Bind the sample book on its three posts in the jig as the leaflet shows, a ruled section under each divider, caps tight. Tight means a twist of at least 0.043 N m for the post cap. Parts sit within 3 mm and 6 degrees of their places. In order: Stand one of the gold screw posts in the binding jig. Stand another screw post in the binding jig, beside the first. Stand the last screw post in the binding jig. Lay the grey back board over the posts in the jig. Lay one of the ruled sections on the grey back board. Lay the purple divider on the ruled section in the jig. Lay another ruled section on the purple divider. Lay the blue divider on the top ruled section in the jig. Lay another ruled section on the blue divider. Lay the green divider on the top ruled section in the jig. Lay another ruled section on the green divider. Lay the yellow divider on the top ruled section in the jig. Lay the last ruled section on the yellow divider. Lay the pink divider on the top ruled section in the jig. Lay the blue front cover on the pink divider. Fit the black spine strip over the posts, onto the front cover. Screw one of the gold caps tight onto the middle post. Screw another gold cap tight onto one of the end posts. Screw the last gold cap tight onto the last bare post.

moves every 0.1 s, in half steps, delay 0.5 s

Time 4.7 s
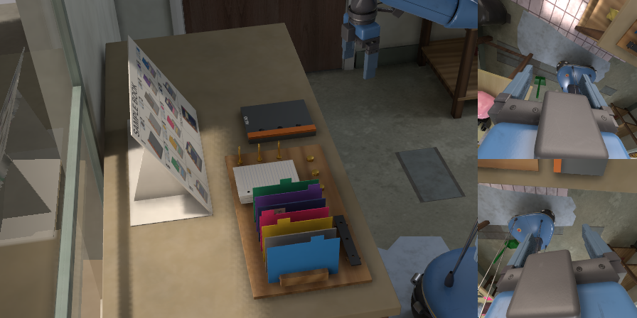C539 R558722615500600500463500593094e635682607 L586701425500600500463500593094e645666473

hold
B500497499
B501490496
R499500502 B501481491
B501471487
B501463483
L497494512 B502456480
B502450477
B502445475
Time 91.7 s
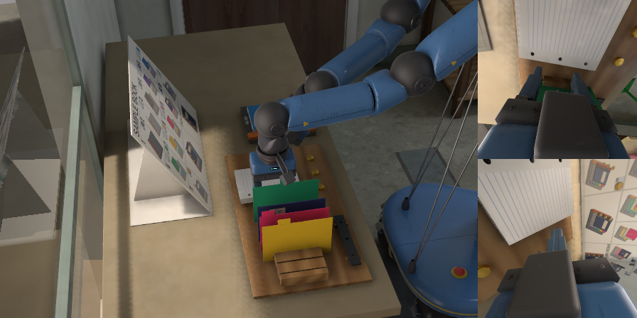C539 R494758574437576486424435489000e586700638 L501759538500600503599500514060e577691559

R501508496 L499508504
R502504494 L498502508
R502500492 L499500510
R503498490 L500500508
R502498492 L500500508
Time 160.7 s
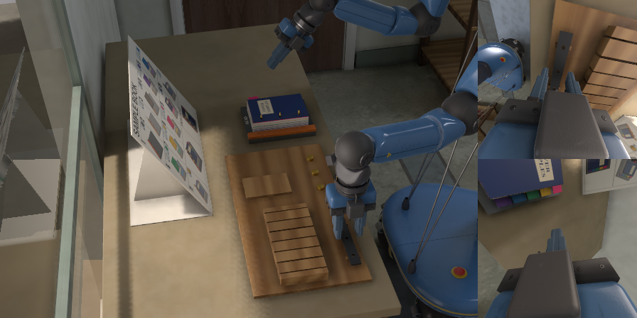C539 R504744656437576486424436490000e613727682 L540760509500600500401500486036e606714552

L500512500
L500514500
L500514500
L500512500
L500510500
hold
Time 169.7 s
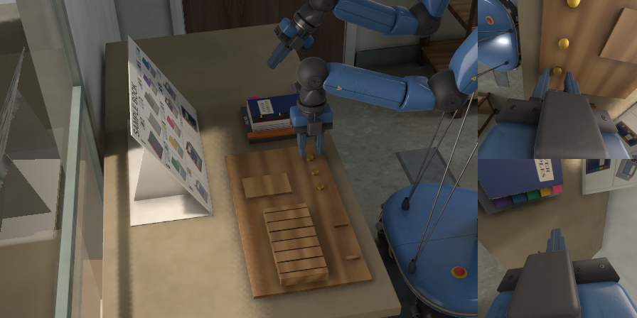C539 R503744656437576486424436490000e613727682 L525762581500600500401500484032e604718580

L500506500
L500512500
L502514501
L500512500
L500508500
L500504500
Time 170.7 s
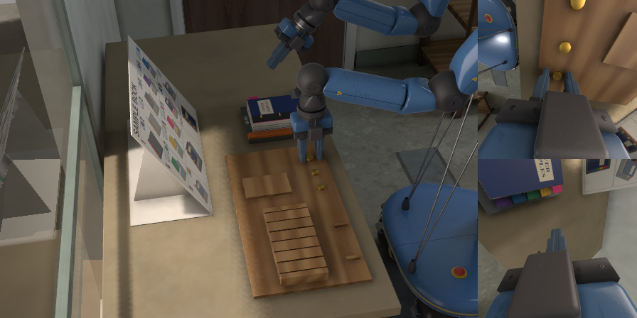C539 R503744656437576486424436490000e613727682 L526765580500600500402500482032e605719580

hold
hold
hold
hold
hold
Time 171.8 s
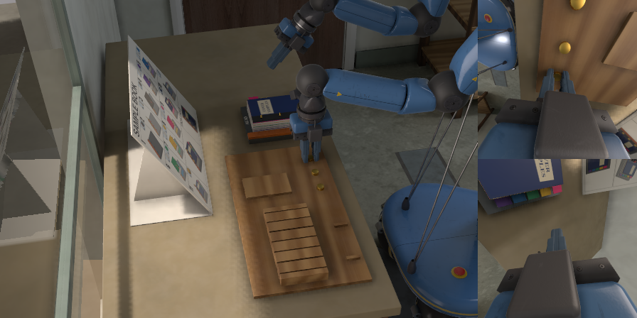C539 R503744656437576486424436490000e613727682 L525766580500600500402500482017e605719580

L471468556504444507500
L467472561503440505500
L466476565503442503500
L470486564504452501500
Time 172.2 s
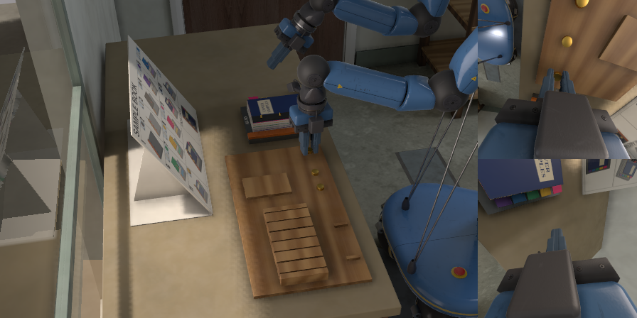C539 R503744656437576486424436489000e613727682 L524760583497600500404497471017e604718581

L477496558503464497500
L482500547504474495500
L485502535503482497500
L491502524501488498500
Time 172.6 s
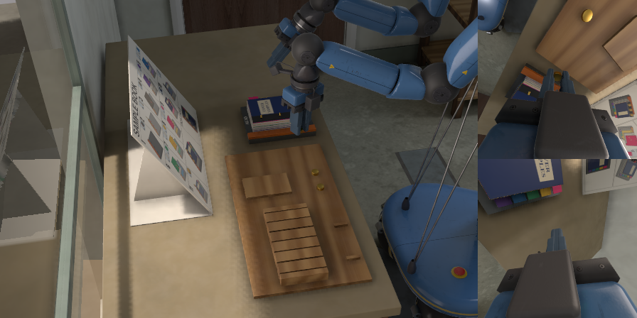C539 R503744656437576486424436490000e613727682 L518752594493600499424494435017e599715586

L494500515501492498500
L498500508
hold
hold
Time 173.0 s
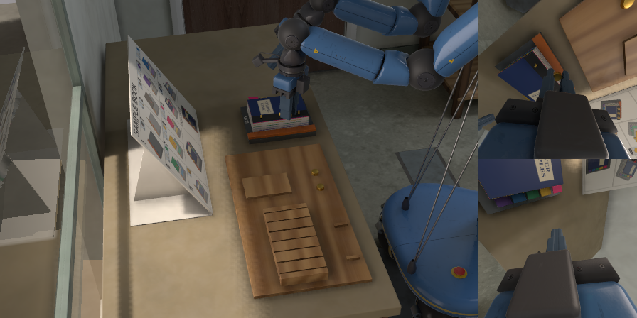C539 R503744656437576486424436490000e613727682 L513750607495600499447496415017e592710592

hold
hold
L488500507501500496500
L478500512502500492500
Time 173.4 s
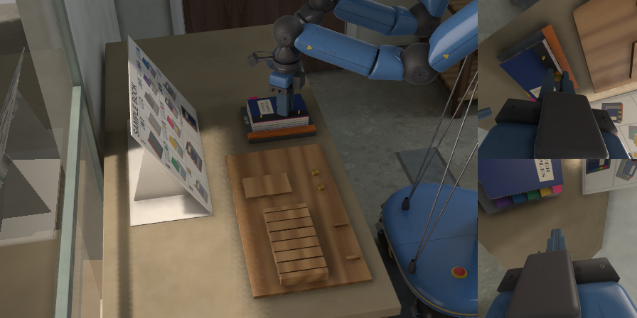C539 R503744656437576486424436490000e613727682 L511751611497600499453498412017e590707593

L485500508
L495504503
L500504500
L502504499
L502506501
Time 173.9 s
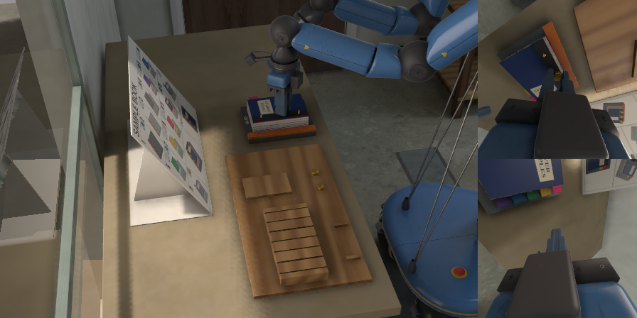C539 R504744656437576486424436490000e613727682 L510751612499600500453499412017e588706594

L500506500
L500504500
L500504500
hold
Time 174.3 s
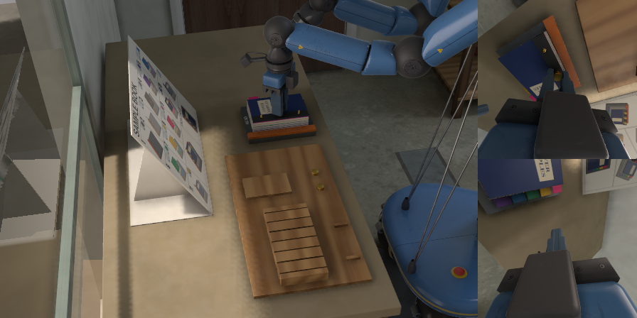C539 R503744656437576486424436490000e613727682 L508752613500600500453500412017e586703594

hold
L500504500500548500500
L501508498500598500500
L502508499500614500500
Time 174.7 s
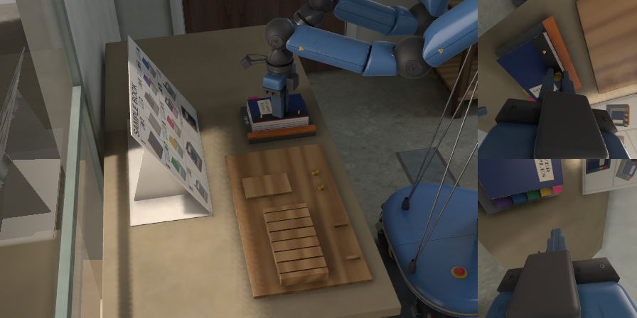C539 R503744656437576486424436490000e613727682 L508753613500600500453500412017e586703594

L502508499500614500500
L501508498498616499500
L501508498499616498500
L501508498499616498500
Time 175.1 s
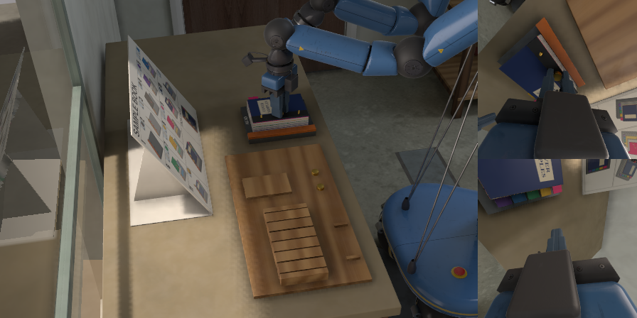C539 R504744656437576486424436490000e613727682 L508753613500600500432500427017e586703594

L501508498500618500500
L501508498500616500500
L501508498498616499500
L501508498498618499500
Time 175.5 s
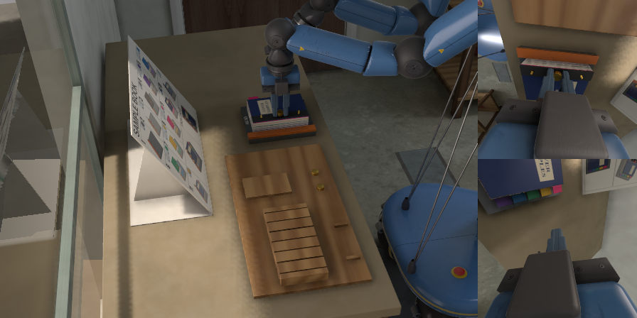C539 R504744656437576486424436490000e613727682 L508753613499600500400499506017e586704594

L501508498500616500500
L501508498500616500500
L501508498498616499500
L501506498498616499500
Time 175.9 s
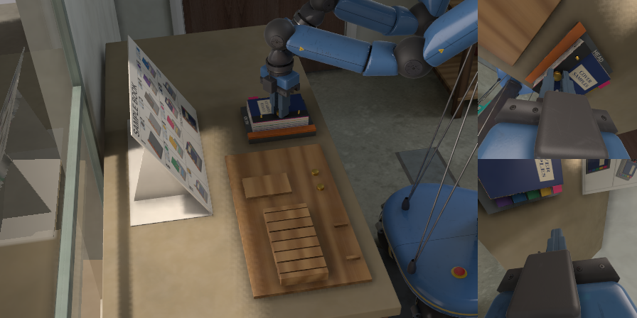C539 R504744656437576486424436490000e613727682 L508753612500600500441499581017e586703594

L501506498498616499500
L501508498498616499500
L501506498498616499500
L501506498500616500500
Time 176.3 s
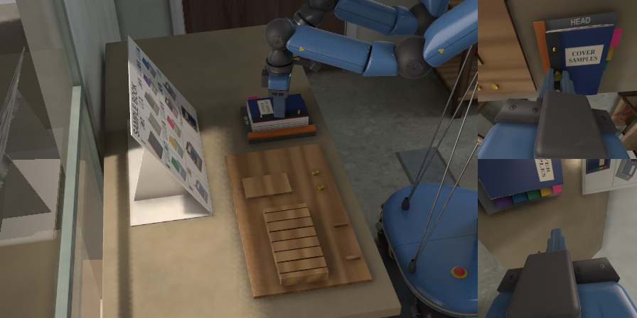C539 R504744656437576486424436490000e613727682 L508753612499600501526500597017e586704594

L501506498500616500500
L501506498498616499500
L502506499498618499500
L502506499500618500500
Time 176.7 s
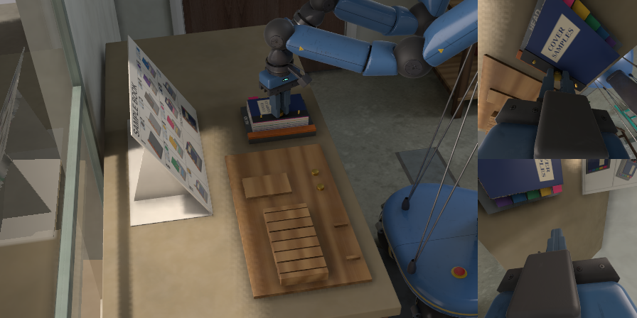C539 R504744656437576486424436490000e613727682 L508753613500600500591500541017e586703594

L501506498500616500500
R500500500 L501506498500616500500
L501504498498608499510
L500504500498566499508
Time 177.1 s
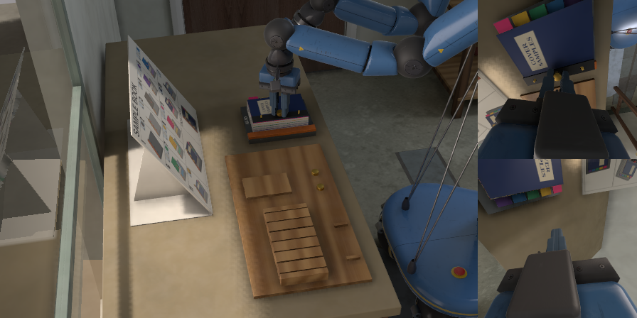C539 R504744656437576486424436490000e613727682 L508753613500600500590500456017e586703594

L500504500500524500500
hold
L501500498
hold
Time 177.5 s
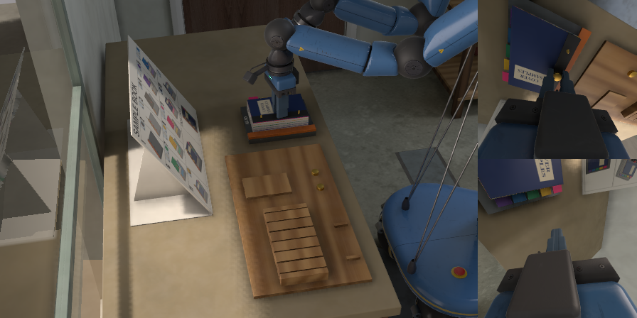C539 R504744656437576486424436490000e613727682 L508753612500600500523500403017e586704594

hold
hold
hold
hold
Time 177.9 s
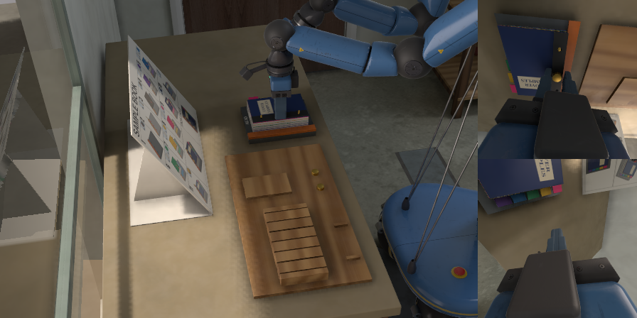C539 R503744656437577486424436490000e613727682 L508754612500600500503500400025e586704594

L500498500501452498500
L499496502501402498500
L499496502500386500500
L500498500500386500500
L500500500498386499500
L500500500498384499500
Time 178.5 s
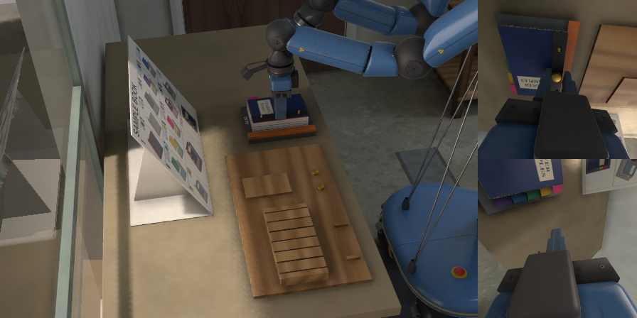C539 R503744656437576486424436490000e613727682 L508754612500600500504500400025e586704594

L500498500500384500500
L502498501500386500500
L502500501500384500500
L500500500500384500500
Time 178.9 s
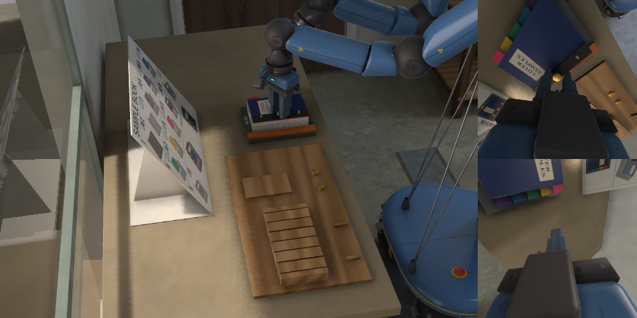C539 R504744656437576486424436490000e613727682 L508753612500600500575500434025e586703594

L500500500500386500500
L500498500500386500500
L500500500500386500500
L500500500500384500500
